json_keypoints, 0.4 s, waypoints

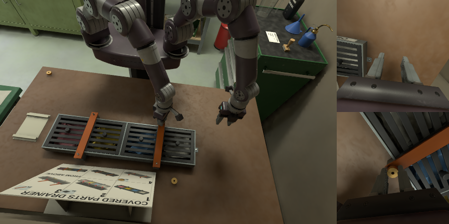R 362 162 76, 1 0 -100, 91 -41 1, 26. L 370 445 146, 0 0 -100, 0 100 0, 42. Base. Camera 770 166 812, -53 3 -85, -8 99 8
{"right": {"points": [360.9, 162.0, 195.7, 340.6, 171.6, 75.5, 383.0, 152.5, 75.8]}, "left": {"points": [370.3, 444.8, 266.3, 370.4, 475.7, 146.3, 370.1, 413.6, 146.3]}, "base": [0.0, 0.0, 0.000]}

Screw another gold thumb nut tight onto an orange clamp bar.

{"right": {"points": [361.0, 162.0, 195.6, 333.8, 174.7, 75.5, 389.9, 149.5, 75.8]}, "left": {"points": [370.3, 444.3, 266.1, 370.3, 475.4, 146.1, 370.0, 413.3, 146.1]}, "base": [-0.1, 0.7, 0.000]}
